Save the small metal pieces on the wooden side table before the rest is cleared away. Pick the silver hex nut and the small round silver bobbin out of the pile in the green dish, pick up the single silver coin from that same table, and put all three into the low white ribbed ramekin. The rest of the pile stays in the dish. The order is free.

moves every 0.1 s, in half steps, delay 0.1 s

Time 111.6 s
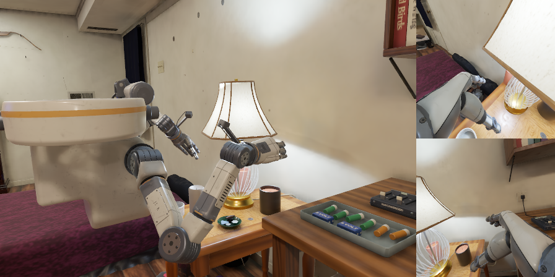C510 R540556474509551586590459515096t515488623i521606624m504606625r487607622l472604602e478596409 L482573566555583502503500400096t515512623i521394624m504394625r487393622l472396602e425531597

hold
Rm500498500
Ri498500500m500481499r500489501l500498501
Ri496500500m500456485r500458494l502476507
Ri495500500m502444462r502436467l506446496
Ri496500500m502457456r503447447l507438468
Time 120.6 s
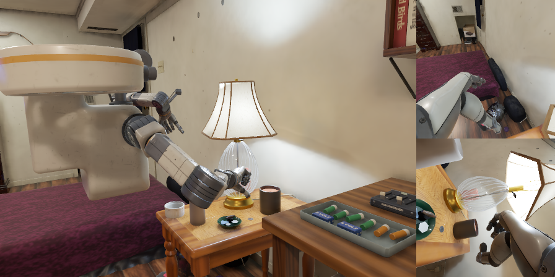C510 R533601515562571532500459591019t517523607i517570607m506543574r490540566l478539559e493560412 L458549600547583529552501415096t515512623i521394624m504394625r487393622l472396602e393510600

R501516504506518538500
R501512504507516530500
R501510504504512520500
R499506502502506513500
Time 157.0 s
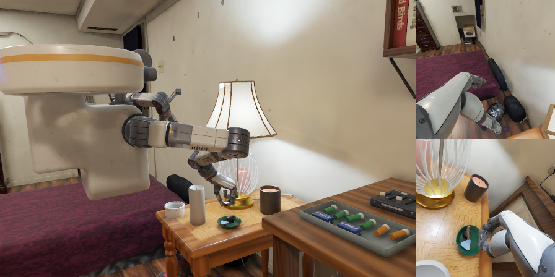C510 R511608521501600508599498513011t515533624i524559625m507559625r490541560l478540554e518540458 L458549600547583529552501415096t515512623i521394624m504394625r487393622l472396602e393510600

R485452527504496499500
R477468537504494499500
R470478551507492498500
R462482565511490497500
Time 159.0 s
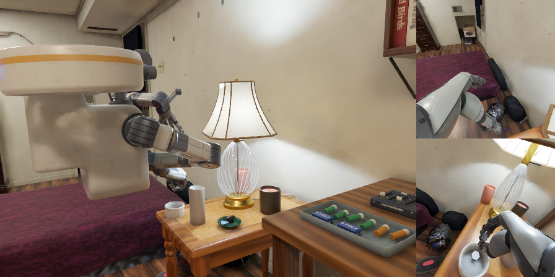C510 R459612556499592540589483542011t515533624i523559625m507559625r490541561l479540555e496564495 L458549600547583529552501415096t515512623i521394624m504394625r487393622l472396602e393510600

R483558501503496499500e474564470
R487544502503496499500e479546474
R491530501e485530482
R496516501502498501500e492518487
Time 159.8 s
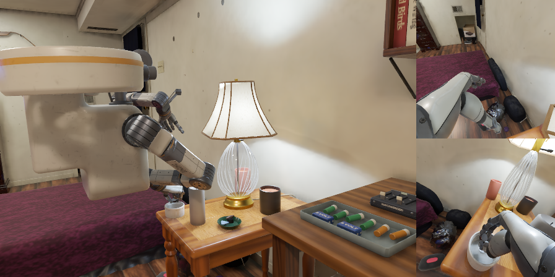C510 R456623556498591542588481544011t515533624i523559625m507559625r490541561l479540555e491576488 L458549600547583529552501415096t515512623i521394624m504394625r487393622l472396602e393510600

hold
hold
Re506484515
Re508472526
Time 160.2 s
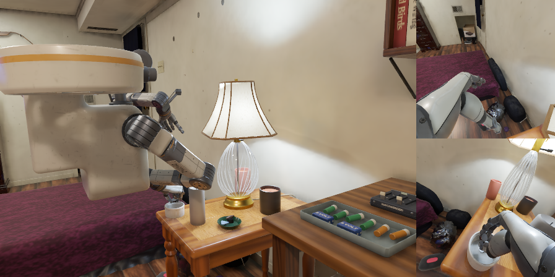C510 R456623556498591542588481544011t515533624i523559625m507559625r490541561l479540555e492575490 L458549600547583529552501415096t515512623i521394624m504394625r487393622l472396602e393510600

R500506500e503478522
R499522496e497494509
R498532493e492502506
R499528496e490510499
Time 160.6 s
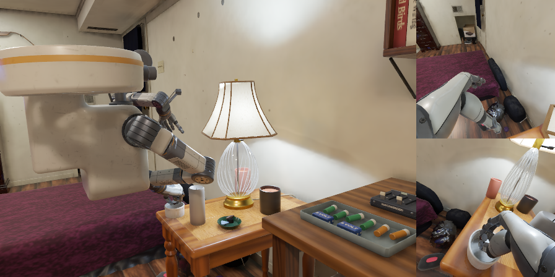C510 R455627555499591542588481544011t515533624i523559625m507559625r490541561l479540555e492572492 L458549600547583529552501415096t515512623i521394624m504394625r487393622l472396602e393510600

R498520499500500500500e492514493
hold
R500502500
hold
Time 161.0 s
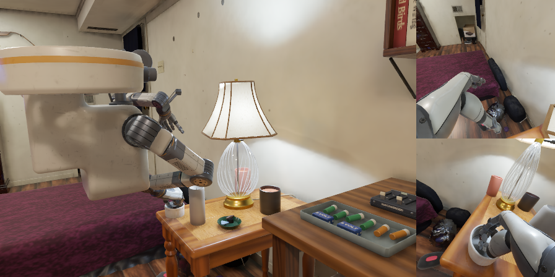C510 R455629555499591542588481544011t515533624i523559625m507559625r490541561l479540555e491574491 L458549600547583529552501415096t515512623i521394624m504394625r487393622l472396602e393510600

hold
Rt500502500i500499500
Rt500501500i500499500m500499500e497506495
Rt500498500i500502500m500502500
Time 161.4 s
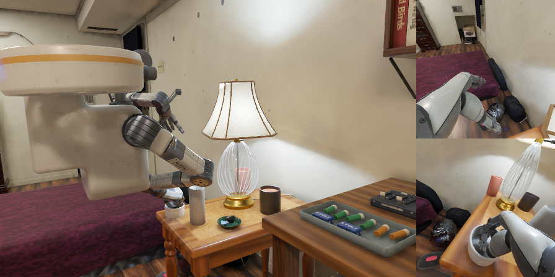C510 R455629555499591542588481544011t515532624i524559625m507559625r490541561l479540555e491574491 L458549600547583529552501415096t515512623i521394624m504394625r487393622l472396602e393510600

Rt500497500i500503500m500503500
hold
Rt500499500i500503500m500504500r500500501l500500501
Rr500500502l500500502
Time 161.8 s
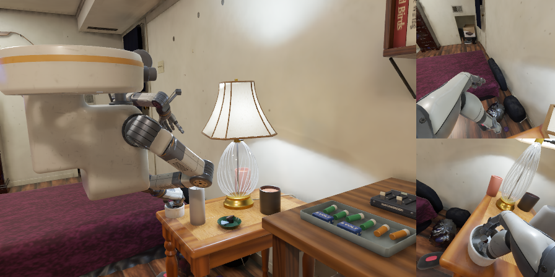C510 R455629555499591542588481544017t515530624i524562625m507562625r490541561l479540555e491574491 L458549600547583529552501415096t515512623i521394624m504394625r487393622l472396602e393510600

Rl500499503e497510491
R500498500i500501500r500500502
R500496500t500499500r500500502l500499502e496512488
R500486500e499508491
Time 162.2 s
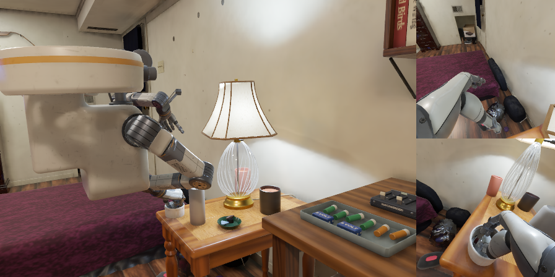C510 R455629555499591542588481544019t515530624i524564625m507564625r490541564l479539558e490576489 L458549601547583529552501415096t515512623i521394624m504394625r487393622l472396602e393510600

R502468501r500500502l500500501e504500495
R507448504499496496500l500500501e511494493
R514434509494486492500r500499501e520488492
R519426513492478487500r500499501e530472499
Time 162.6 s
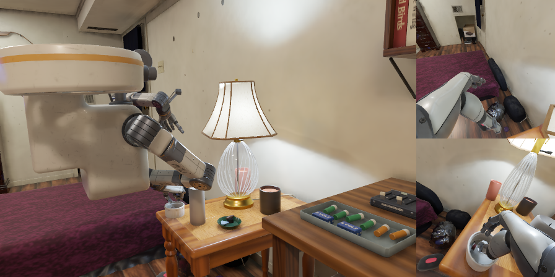C510 R458616556499592539584479551020t515529624i524564625m507564625r490541565l478539559e493575487 L458549600547583529552501415096t515512623i521394624m504394625r487393622l472396602e393510600

R520424515490474484500e537454508
R520430515490472486500e537446510
R519438513492474487500e535446508
R518446510494478487500
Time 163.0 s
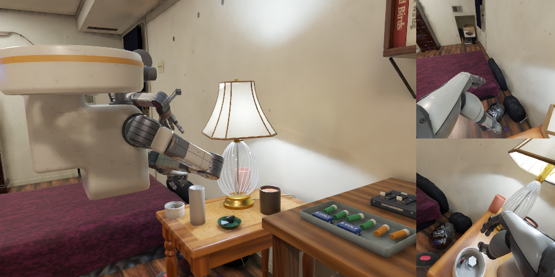C510 R462602559502594533569474567020t515529624i524564625m507564625r490540566l478539559e500564489 L458549600547583529552501415096t515512623i521394624m504394625r487393622l472396602e393510600

R512458508494484492500
R508472507496490494500
R503488503
hold
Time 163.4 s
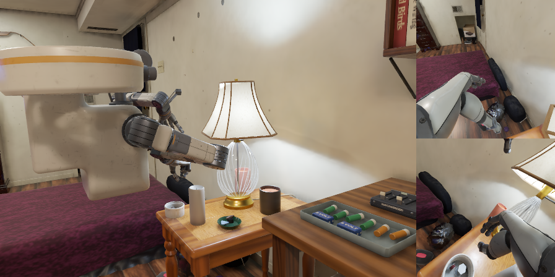C510 R464597560504595531564474572020t515529624i524564625m507564625r490540566l478539559e503559489 L458549600547583529552501415096t515512623i521394624m504394625r487393622l472396602e393510600

R500500500500498500500
hold
R500500500500500500500
hold
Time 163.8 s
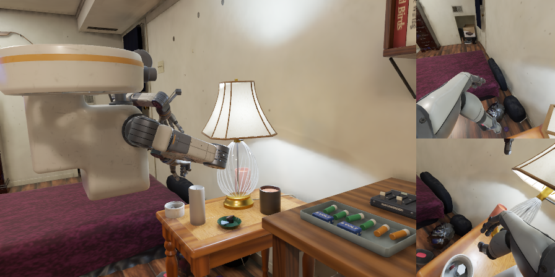C510 R464597560503595531563474573020t515529624i524564625m507564625r490540566l478539559e503559489 L458549600547583529552501415096t515512623i521394624m504394625r487393622l472396602e393510600

hold
hold
hold
hold
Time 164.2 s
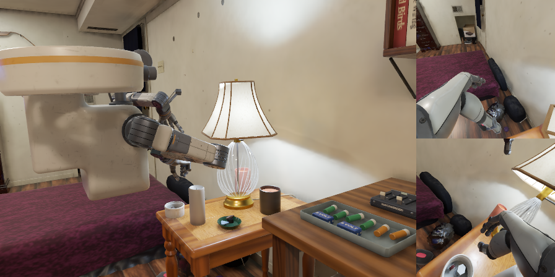C510 R464597560503595531563474573020t515529624i524564625m507564625r490540566l478539559e503559489 L458549600547583529552501415096t515512623i521394624m504394625r487393622l472396602e393510600

hold
hold
hold
hold
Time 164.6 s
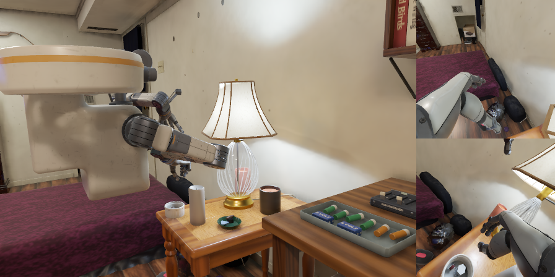C510 R464597560503595531563474573020t515529624i524564625m507564625r490540566l478539559e503559489 L458549600547583529552501415096t515512623i521394624m504394625r487393622l472396602e393510600

hold
hold
hold
hold
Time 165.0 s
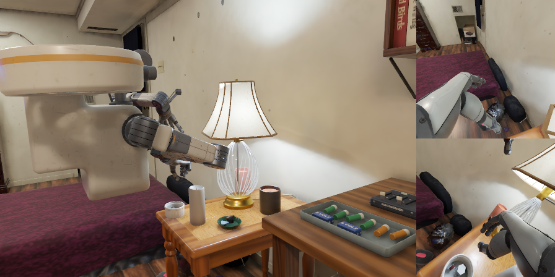C510 R464597560503595531563474573020t515529624i524564625m507564625r490540566l478539559e503559489 L458549600547583529552501415096t515512623i521394624m504394625r487393622l472396602e393510600

done
